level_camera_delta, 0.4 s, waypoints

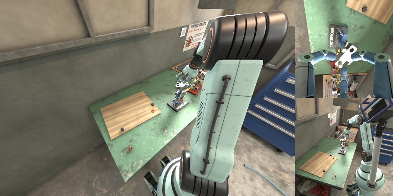R 267 446 572, -7 98 19, -32 -20 93, 40, tips 0 -29 132, 24 14 133, -24 14 132. Base. Head -37 47. Camera 709, 0 73 69, 100 0 0

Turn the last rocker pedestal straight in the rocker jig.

R519502506501504499501t500500500i500500500m500500500 B500500500
